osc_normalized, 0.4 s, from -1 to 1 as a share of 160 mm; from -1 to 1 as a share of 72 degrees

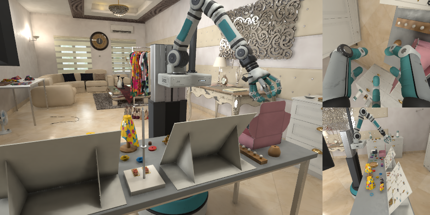R 594 233 329, 52 23 -82, -64 74 -20, 73, tips 0 -44 146, 42 -14 147, 26 36 147, -26 36 147, -42 -14 146. Base. Camera 1229 -603 493, -90 37 -24, 38 92 1

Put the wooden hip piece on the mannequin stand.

[0.309, 0.096, -0.204, 0.094, -0.046, -0.099, 0.09, 0.000, 0.000, 0.000, 0.000, 0.000, 0.000, 0.000, 0.000, 0.000, 0.000, 0.000, 0.000, 0.000, 0.000, 0.000, 0.000, 0.000, 0.000]
